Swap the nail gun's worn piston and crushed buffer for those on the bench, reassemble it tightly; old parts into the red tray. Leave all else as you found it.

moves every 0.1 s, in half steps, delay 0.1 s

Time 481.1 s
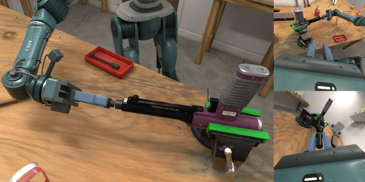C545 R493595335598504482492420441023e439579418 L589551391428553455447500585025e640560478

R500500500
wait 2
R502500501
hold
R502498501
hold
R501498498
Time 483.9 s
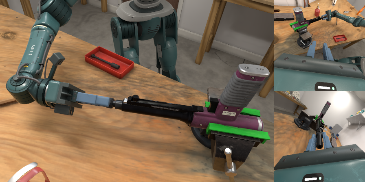C545 R494595334598497482486423438023e441581418 L589551391428553455447500585025e640560478

R501500498571498485500
R503500499587498483500
R503498499591498484500
R500498500591498484500
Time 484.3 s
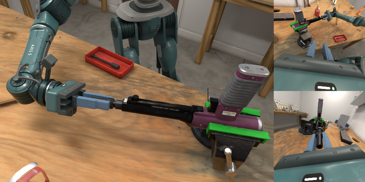C545 R494595334598497482482469407023e440580418 L589551391428553455447500585025e640560478

R500498500592498482500
R500498500592498482500
R501498498592500482500
R501498498592500482500
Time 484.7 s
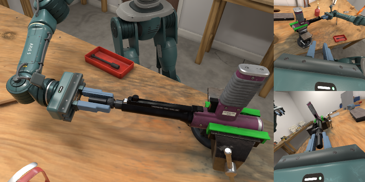C545 R494595334598497483485537408023e439578417 L589551391428553455447500585025e640560478

R501498498592500482500
R503498499592500482500
R503498499592500482500
R501498498592500482500
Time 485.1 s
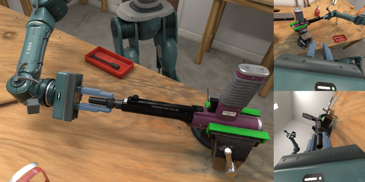C545 R495595334598497483495591460023e439576417 L589551391428553455447500585025e640560478

R501498498592500482500
R503498499592500482500
R503498499592500482500
R503498499592498482500
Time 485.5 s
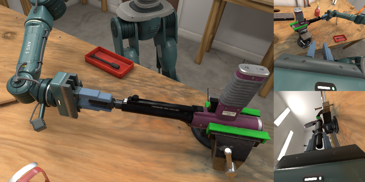C545 R495595334598497482506598518023e438574416 L589551391428553455447500585025e640560478

R501498498592498482500
R503498499590500481500
R503498499592500482500
R501498498592500482500
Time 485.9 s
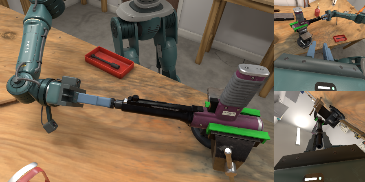C545 R495595334598498482515564575023e438573416 L589551391428553455447500585025e640560478

R501498498590500481500
R503496499590500481500
R503496499592500480500
R501496498592500480500
